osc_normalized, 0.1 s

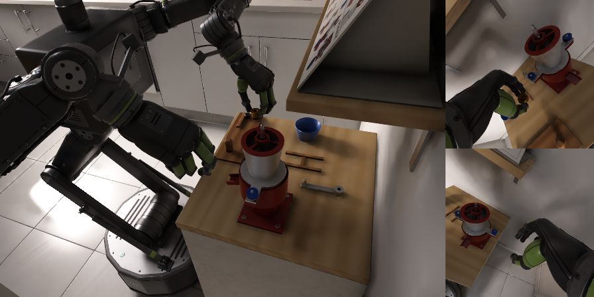R 465 -285 324, -1 18 -98, 100 1 0, 36, tips 15 21 124, 24 72 125, 6 72 125, -10 40 66, -22 39 60. L 483 28 216, 2 1 -100, -96 26 -2, 22, tips 16 -27 124, 24 -64 125, 6 -63 125, -10 -41 60, -21 -40 54. Base. Camera 687 -588 686, -34 66 -68, 92 37 -10

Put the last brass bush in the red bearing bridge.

[0.000, 0.000, 0.000, 0.000, 0.000, 0.000, 0.25, 0.000, 0.000, 0.000, 0.000, 0.000, 0.000, 0.000, 0.000, 0.000, 0.000, 0.000, 0.000, 0.000, 0.000, 0.000, 0.052, -0.107, 0.097, 0.000, -0.001, -0.014, 0.85, 0.000, 0.000, 0.000, 0.000, 0.000, 0.000, 0.000, 0.000, 0.000, 0.000, 0.000, 0.000, 0.000, 0.000, 0.000, 0.000, 0.000, 0.000]
